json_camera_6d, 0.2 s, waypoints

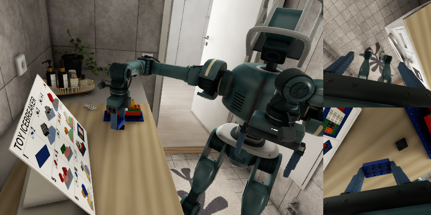R -175 56 860, -12 88 45, 26 -41 87, 62. L 256 136 549, -12 88 45, -84 -33 43, 110. Base. Camera 562, 12 -88 -45
{"right": {"position": [-0.175, 0.056, 0.860], "rotation": [-0.958, -0.221, 0.183, 0.262, -0.413, 0.872], "gripper": 0.062}, "left": {"position": [0.256, 0.136, 0.549], "rotation": [-0.534, 0.328, -0.779, -0.837, -0.334, 0.434], "gripper": 0.110}, "base": [0.000, 0.000, 0.000]}

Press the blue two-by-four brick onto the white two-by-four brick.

{"right": {"position": [-0.175, 0.017, 0.895], "rotation": [-0.982, -0.172, 0.083, 0.153, -0.443, 0.883], "gripper": 0.054}, "left": {"position": [0.256, 0.137, 0.549], "rotation": [-0.534, 0.327, -0.779, -0.837, -0.333, 0.433], "gripper": 0.110}, "base": [0.000, 0.000, 0.000]}
